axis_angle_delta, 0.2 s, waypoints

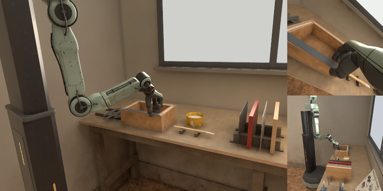R 531 -67 120, 2 5 -100, 97 23 3, 37, tips 19 28 149, 31 85 150, 9 84 149, -14 48 76. Base. Camera -381 -963 580, 66 70 -27, 72 -69 -6

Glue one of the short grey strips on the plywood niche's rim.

position: 0.0 0.1 2.1; gripper: 3.7; thumb: 0.0 0.0 0.0; index: -0.1 -0.1 -0.1; middle: 0.0 0.0 0.0; ring: 0.0 0.0 0.3
